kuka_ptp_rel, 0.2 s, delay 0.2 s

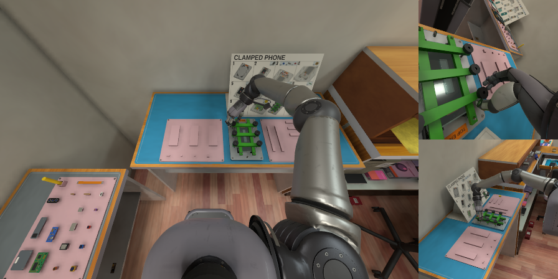R joints 99 24 46 52 -19 -79 -116, 543 -121 58, 0 0 -100, -52 86 0, 31, tips 12 17 104, 20 61 105, 6 61 105, -9 34 55. Torso joints 830. Base. Head 0 59. Camera 120 -2 602, 51 0 -86, 0 -100 0

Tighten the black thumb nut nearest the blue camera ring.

PTP_REL {A1 1.57, A2 -2.05, A3 -6.15, A4 -0.15, A5 6.01, A6 0.63, A7 -2.61}
GRIP(26.9)
SET_thumb({thumb_x 0.8, thumb_y 2.6, thumb_z 0.0})
SET_index({index_x 0.0, index_y -3.1, index_z 0.0})
SET_middle({middle_x -0.9, middle_y -3.3, middle_z 0.0})
SET_torso({t1 1.5})
